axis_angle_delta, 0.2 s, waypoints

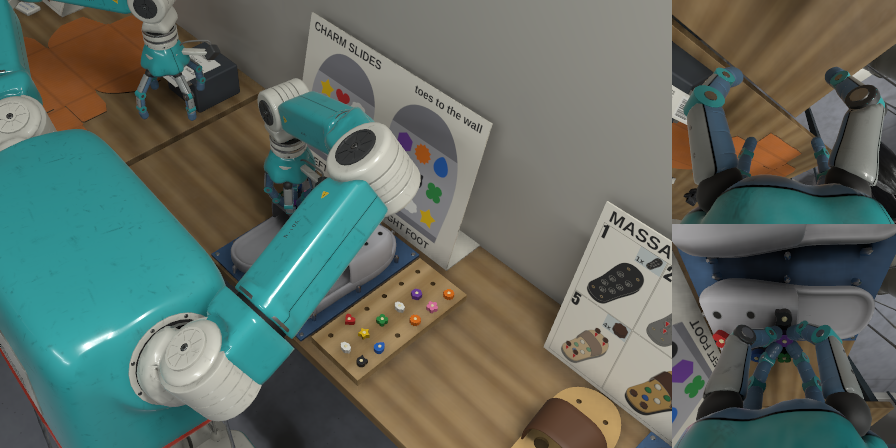R 396 50 88, 0 1 -100, -74 67 0, 11, tips 0 -12 122, 13 0 121, 0 12 122, -12 0 122. L 345 350 157, 0 0 -100, 6 -100 0, 109, tips 0 61 123, 61 0 123, 0 -61 123, -61 0 123. Base. Camera -151 -773 1075, 42 54 -73, 78 -62 -1

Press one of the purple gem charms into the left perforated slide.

right position: 0.0 -0.1 0.1; rotation: -0.36 0.43 0.83 0.8; gripper: 0.0; thumb: 0.0 1.8 -1.2; index: -2.5 0.0 -1.7; middle: 0.0 -2.7 -1.9; ring: 2.6 0.0 -1.8
left position: 0.2 0.0 0.0; rotation: 0.19 0.19 -0.96 0.6; gripper: 10.9; thumb: 0.0 0.1 0.0; index: 0.0 0.0 0.0; middle: 0.0 0.0 0.0; ring: 0.0 0.0 0.0
base: 0.0 0.0 -0.1
